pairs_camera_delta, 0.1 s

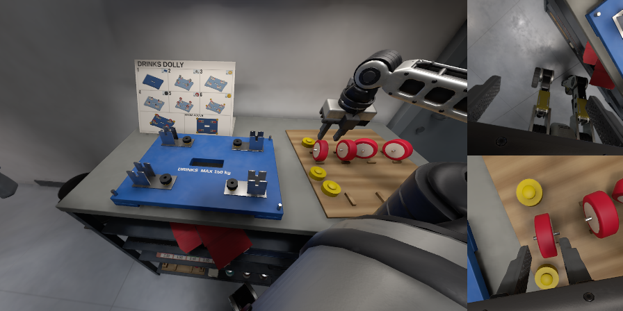R 303 -62 496, 4 55 84, 99 10 -11, 38. L -327 59 161, 0 74 67, 83 -37 42, 110. Base. Head -34 42. Camera 1259, 0 -74 -67

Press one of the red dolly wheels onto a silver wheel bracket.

R: position x=+1 y=+13 z=+21 rotation rx=-0.1 ry=+0.0 rz=+0.0 | L: position x=+0 y=+0 z=+0 | base forward=+0 left=+0 turn_left=+0.0
